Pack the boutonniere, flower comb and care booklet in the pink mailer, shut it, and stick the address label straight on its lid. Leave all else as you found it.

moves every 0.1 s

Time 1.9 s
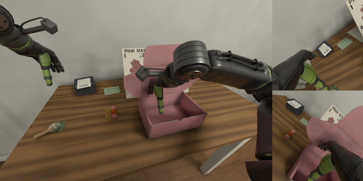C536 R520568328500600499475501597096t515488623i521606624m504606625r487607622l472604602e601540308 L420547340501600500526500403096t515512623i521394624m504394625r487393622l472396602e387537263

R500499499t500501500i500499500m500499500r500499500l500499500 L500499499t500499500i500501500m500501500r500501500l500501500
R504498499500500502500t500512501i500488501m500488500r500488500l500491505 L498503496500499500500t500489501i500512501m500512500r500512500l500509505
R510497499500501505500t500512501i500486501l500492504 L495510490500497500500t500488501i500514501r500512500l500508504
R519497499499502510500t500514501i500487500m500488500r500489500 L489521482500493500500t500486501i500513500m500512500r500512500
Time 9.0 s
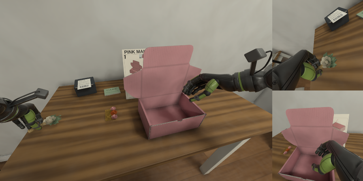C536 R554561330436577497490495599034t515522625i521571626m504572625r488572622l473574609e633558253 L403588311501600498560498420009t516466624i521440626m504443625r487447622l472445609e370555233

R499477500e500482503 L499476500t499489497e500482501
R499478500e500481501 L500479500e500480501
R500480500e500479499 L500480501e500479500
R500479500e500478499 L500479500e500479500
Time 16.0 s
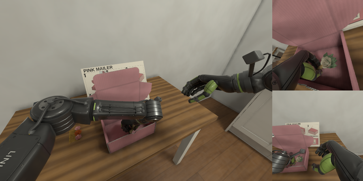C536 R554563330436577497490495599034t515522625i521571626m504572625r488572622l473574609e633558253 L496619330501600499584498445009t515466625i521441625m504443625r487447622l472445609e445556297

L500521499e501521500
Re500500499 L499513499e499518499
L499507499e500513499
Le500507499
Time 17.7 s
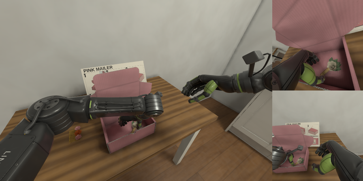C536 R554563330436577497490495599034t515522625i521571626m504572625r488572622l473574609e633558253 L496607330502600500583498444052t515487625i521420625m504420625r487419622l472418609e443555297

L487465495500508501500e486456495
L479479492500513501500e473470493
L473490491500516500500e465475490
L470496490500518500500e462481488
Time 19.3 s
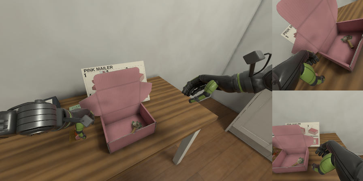C536 R554563330436577497490495599034t515522625i521571626m504572625r488572622l473574609e633558253 L447597313501600500491500400052t515487625i521420625m504420625r487419622l472417609e379544254

L469498489500519500500
L469497489499519500500
L469498490499519501500
L471499492500519501500
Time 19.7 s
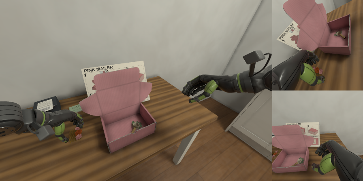C536 R554563330436577497490495599034t515522625i521571626m504572625r488572622l473574609e633558253 L434596309500600500464500407052t515487625i521420625m504420625r487419622l472417609e371548235

L475502498500520500500
L480506507500520500500
L486511517500520500500
L491514523500519500500e504502520
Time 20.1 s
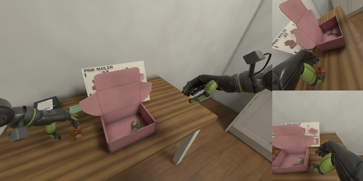C536 R554563330436577497490495599034t515522625i521571626m504572625r488572622l473574609e633558253 L427600313501600500438500421052t515487625i521420625m504420625r487419622l472417609e370552231

L493515526500519500500e506501526
L493515527500520501500
L493515526500519500500
L494513524501518500500
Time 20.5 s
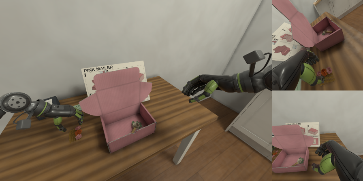C536 R554563330436577497490495599034t515522625i521571626m504572625r488572622l473574609e633558253 L423607325501600499419500441052t515487625i521420625m504420625r487419622l472417609e373553243

L495510519501514500500
L496506513501510500500
L498503505
hold
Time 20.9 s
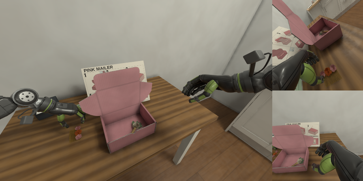C536 R554563330436577497490495599034t515522625i521571626m504572625r488572622l473574609e633558253 L422609329501600500412501452052t515487625i521420625m504420625r487419622l472417609e376556250

L499499499500500501500
hold
hold
L500507498
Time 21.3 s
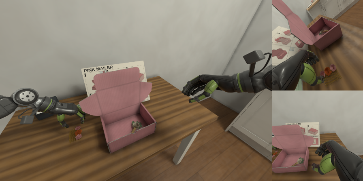C536 R554563330436577497490495599034t515522625i521571626m504572625r488572622l473574609e633558253 L422610330500600500412500452052t515487625i521420625m504420625r487419622l472417609e376556251

L500516497
L500524496
L500528496
L500525498e500508499
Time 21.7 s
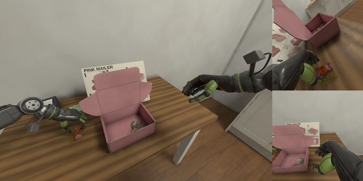C536 R554563330436577497490495599034t515522625i521571626m504572625r488572622l473574609e633558253 L422621328500600500412500452052t515487625i521420625m504420625r487419622l472417609e376560250

L499519499e501503502
L500512499e501502502
L500508499
hold
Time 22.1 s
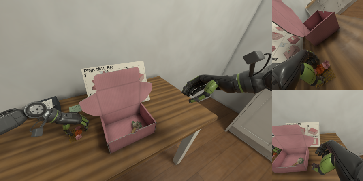C536 R554563330436577497490495599034t515522625i521571626m504572625r488572622l473574609e633558253 L422625328500600500412500452053t515488625i521420625m504420625r487419622l472417609e376561251

hold
Lt500499500
hold
Lt500494500i500505500m500505500r500505500l500505500
L500501499
L500499499i500505500m500505500r500505500l500505500
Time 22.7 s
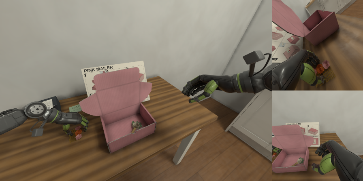C536 R554563330436577497490495599034t515522625i521571626m504572625r488572622l473574609e633558253 L422625328499600500412499452048t515486625i521423625m504424625r487423622l472421609e376561251

L500498499i500505500m500505500r500505500l500505500
Lt500495500i500505500m500505500r500505500l500505500
L500498499t500496500i500505500m500505500r500505500l500505500
Lt500495500i500505500m500505500r500505500l500505500
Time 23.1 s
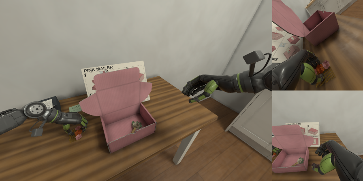C536 R554563330436577497490495599034t515522625i521571626m504572625r488572622l473574609e633558253 L422625328500600500412500452036t515480625i521429625m504430625r487429622l472427609e376561251

Lt500495500i500505500m500505500r500505500l500505500
Lt500499500i500502500m500505500r500505500l500505500
Lt500498500m500501500r500506500l500506500
L499499500t500493498i500503499m500501499
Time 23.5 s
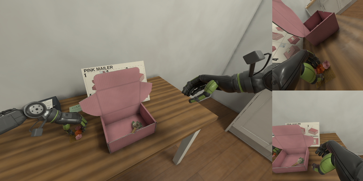C536 R554563330436577497490495599034t515522625i521571626m504572625r488572622l473574609e633558253 L422625328500600500412500452032t515480625i521432626m504434626r487435622l472434609e376561251

Lt500488498i499505499m500501499
Lt500486497i499507499m500503499
L500496499r501502499
L501491498i500509498m501505499l500501500
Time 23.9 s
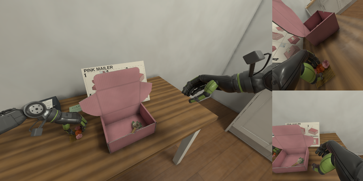C536 R554563330436577497490495599034t515522625i521571626m504572625r488572622l473574609e633558253 L422624328500600500412500452030t515477624i521431626m503433626r487437622l472436609e376561251

L503483494
L506476488
L512471477
L518468467r499500500
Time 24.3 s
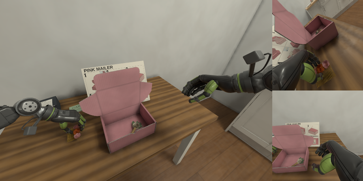C536 R554563330436577497490495599034t515522625i521571626m504572625r488572622l473574609e633558253 L426615323500600500412500452030t515477624i521432626m504433626r488438621l472437609e374557246

L521467463
L523467463e494484479
L525470467e496486485
L528474476e500489497
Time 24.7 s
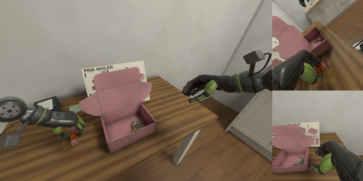C536 R554563330436577497490495599034t515522625i521571626m504572625r488572622l473574609e633558253 L436601308500600501412500452030t515477624i521432626m504433626r487438621l472437609e371552238

L533483496
L540492514
L543498527
L545500531e526491550
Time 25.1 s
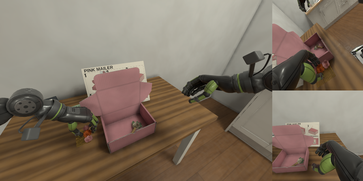C536 R554563330436577497490495599034t515522625i521571626m504572625r488572622l473574609e633558253 L452597312500600500412500452030t515477624i521432626m504433626r487438621l472437609e376548251

L546500532e530489548
L545500532
L544500531
L542500529
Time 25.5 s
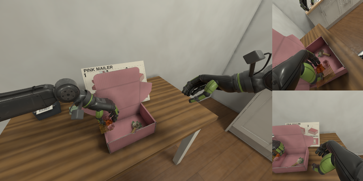C536 R554563330436577497490495599034t515522625i521571626m504572625r488572622l473574609e633558253 L472597326500600499412499452030t515477624i521432626m504433626r487438621l472437609e391545271

L532500523
L521500515
L510499507
hold
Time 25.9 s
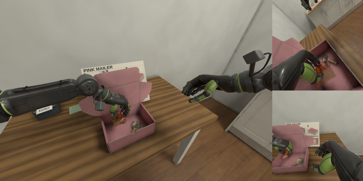C536 R554563330436577497490495599034t515522625i521571626m504572625r488572622l473574609e633558253 L482597333500600499412500452030t515477624i521432626m504433626r487438621l472437609e400545280

hold
L498499499501500500500
hold
L499500499
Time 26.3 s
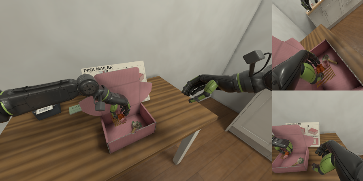C536 R554563330436577497490495599034t515522625i521571626m504572625r488572622l473574609e633558253 L482597334500600500412500452030t515477624i521432626m504433626r487438621l472437609e400545280

L499506499e501500501
L499515499e500505501
L499526500e500512502
L499536500e501516503
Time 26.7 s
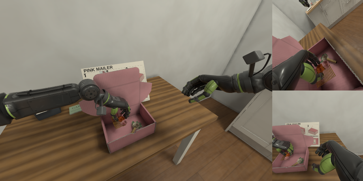C536 R554563330436577497490495599034t515522625i521571626m504572625r488572622l473574609e633558253 L482604334500600500412500452030t515477624i521432626m504433626r487438621l472437609e400548280

L499538500
L499535500
L499528499
L500520499
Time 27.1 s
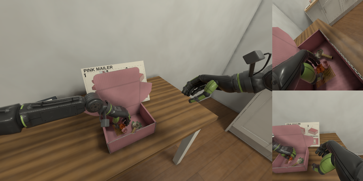C536 R554563330436577497490495599034t515522625i521571626m504572625r488572622l473574609e633558253 L482619334500600500412500452030t515477624i521432626m504433626r487438621l472437609e400555281

L500512499t501488498m500505498r501499501
L499506499
L499502499
Lt501489498i500507498m500504498r500501500
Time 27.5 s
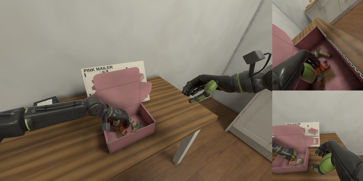C536 R554563330436577497490495599034t515522625i521571626m504572625r488572622l473574609e633558253 L482623334500600500412500452030t516477625i521432626m504434626r488437622l472437609e401558281

Lt501491498i500506498
hold
Lt500493499i500505499m500502499
L499500499t500497500i500501500m500501500
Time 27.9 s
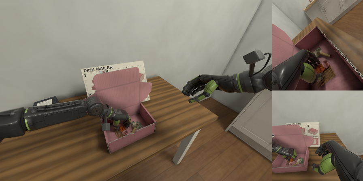C536 R554563330436577497490495599034t515522625i521571626m504572625r488572622l473574609e633558253 L482623334500600500412500452030t516478625i522432625m504434625r488438622l472437609e401558281

Lt500501500i500499500m500499500r500498500l500499500
L499500499t500503500i500497500m500497500r500496500l500496500
L499499499t500504500i500495500m500494500r500495500l500494500
L500495499t499514499i500484500m500484500r500483500l500479500
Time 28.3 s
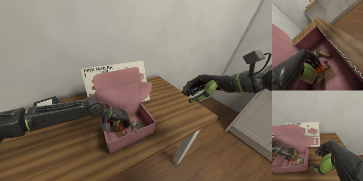C536 R554563330436577497490495599034t515522625i521571626m504572625r488572622l473574609e633558253 L482624334500600500412500452036t516481625i522429625m504431625r488434622l472433609e401558281

L500487499t499524500i500474500m500477501r500475501l499472498
L499474499t500525499i499474500m500471500r500466500l500474496e499485499
L498462498t500517499m500478500r500478500l501484495e496478496
L496455495500498500500t500508499i499493499m500488499r500487498l501490495e495475494
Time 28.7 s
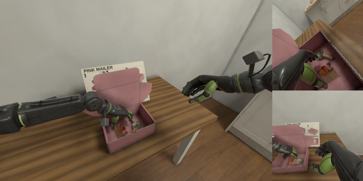C536 R554563330436577497490495599034t515522625i521571626m504572625r488572622l473574609e633558252 L482614334500600500412500452094t515508624i521399626m504400626r488399623l472402606e400552281

L490456492500496500500i500497499e490476489
L477467484500491500500
L465482476500486500500r500499500
L457490471500483500500
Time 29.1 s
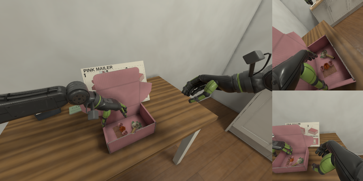C536 R554563330436577497490495599034t515522625i521571626m504572625r488572622l473574609e633558253 L473600328500600501419500441096t515511623i521398625m504396625r488395621l473399604e391544271

L454493469500482500500
L453495468500482500500e468494451
L453496469500482500500
L454496470500481500500
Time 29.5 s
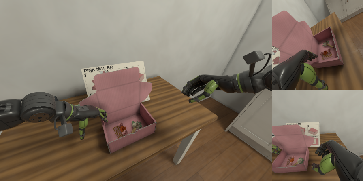C536 R554563330436577497490495599034t515522625i521571626m504572625r488572622l473574609e633558253 L454597314500600501438501421096t515511623i521398625m504396625r488395622l473399604e377542250

L454497473500481500500
L457499489500482500500
L461503508499482500500
L465508527499481501500
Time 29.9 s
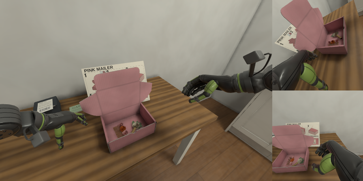C536 R555563330436577497490495599034t515522625i521571626m504572625r488572622l473574609e633558253 L435597309501600502463502407096t515511623i521398625m504396625r488395622l473399604e371546234

L467511540500481501500e504498515
L468511546500481500500
L469510546500482500500
L469511545501482500500
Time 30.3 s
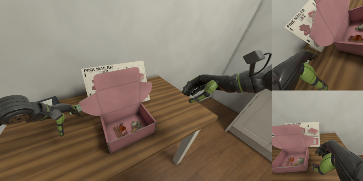C536 R554563330436577497490495599034t515522625i521571626m504572625r488572622l473574609e633558253 L421602327500600500490500400096t515511623i521398625m504396625r488395622l473399604e373546241

L469511545501481500500
L470510547501481500500e513500531
L473509548501481501500e517499535
L479507550501481501500e522502540
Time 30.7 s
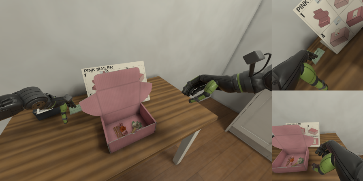C536 R554563330436577497490495599034t515522625i521571626m504572625r488572622l473574609e633558253 L408607346500600501518501402096t515511623i521398625m504396625r488395622l473399604e378547254

L484506552501482500500e527505543
L487503553501482500500e533506545
L488503551501482501500e538506544
L492502540501486501500
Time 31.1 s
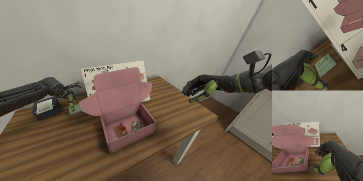C536 R554563330436577497490495599034t515522625i521571626m504572625r488572622l473574609e633558253 L400610368500600500544500410096t515511623i521398625m504396625r488395622l473399604e392549273

L495501527501491500500
L498500513501496500500
hold
hold
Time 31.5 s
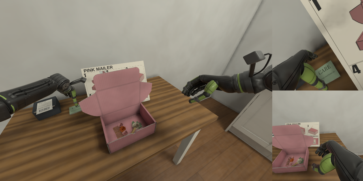C536 R554563330436577497490495599034t515522625i521571626m504572625r488572622l473574609e633558252 L399610376500600501552501414096t515511623i521398625m504396625r488395622l473399604e398551279

hold
L499505498
L499512497
L498520496500499500500
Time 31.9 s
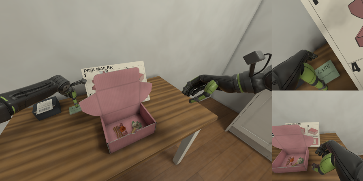C536 R554563330436577497490495599034t515522625i521571626m504572625r488572622l473574609e633558252 L399613375500600501552501414096t515511623i521398625m504396625r488395622l473399604e398552279

L497524495
L497523495
L498517497501500500500
L499514498
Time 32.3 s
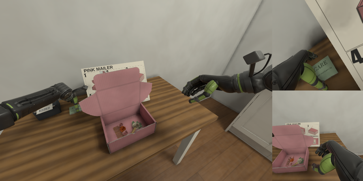C536 R554563330436577497490495599034t515522625i521571626m504572625r488572622l473574609e633558252 L398623374499600501552501415096t515511623i521398625m504396625r488395622l473399604e398557279

L500511499
L500508499e503501504
L500505499e502501502
L499503499e501501500
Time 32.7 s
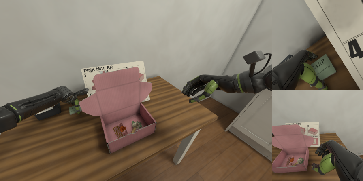C536 R554563330436577497490495599034t515522625i521571626m504572625r488572622l473574609e633558253 L398626374499600502552502415096t515511623i521398625m504396625r488395622l473399604e398558279

hold
L499502499
Lm501499500
Lt500491501i500503500m501506500r500506500l500506503
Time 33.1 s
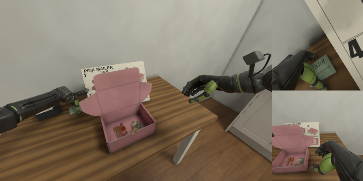C536 R554563330436577497490495599034t515522625i521571626m504572625r488572622l473574609e633558253 L398627374499600502552502415096t515511623i521398625m504396625r488395622l473399604e398558280

L499501499t500484501i500510500m500512500r500512500l500511505
L499500499m500513501r500512500l500511504
Lt500486500i500507498m500513500r500512500l500508502
L499501499t500493500i500508499m500510500r500510500l500505501
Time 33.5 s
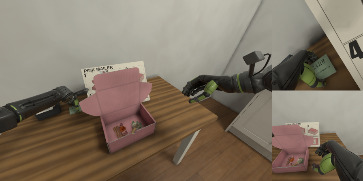C536 R554563330436577497490495599034t515522625i521571626m504572625r488572622l473574609e633558253 L398626374499600501552502415072t515497624i521410625m504411625r488411622l473413609e398558280

Lt500492500i500505500m500505500r500505500
L499501499t500496500i500501500m500499500r499500500
Lt500492501i500501500m500501500r500500499l500501500
Lt500487501i500504501m500502500r500501500
hold
L499501499i500505500m500503500
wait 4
L499498499
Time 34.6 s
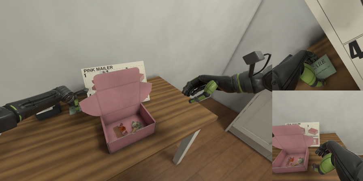C536 R554563330436577497490495599034t515522625i521571626m504572625r488572622l473574609e633558253 L398626374500600501552501415070t515497624i521412625m504411625r487413622l473415610e398558280

L499494498
L501486494
L503478488
L507472475500499501500
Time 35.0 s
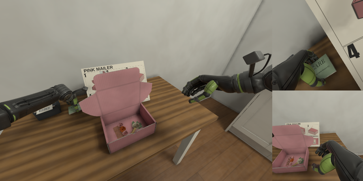C536 R554563330436577497490495599034t515522625i521571626m504572625r488572622l473574609e633558252 L399621372499600502552502415070t515496625i521411625m504411626r487413622l473415610e395555277

L512471463500498501500
L515471456500498500500e477476472
L515471453500498500500
L515472452
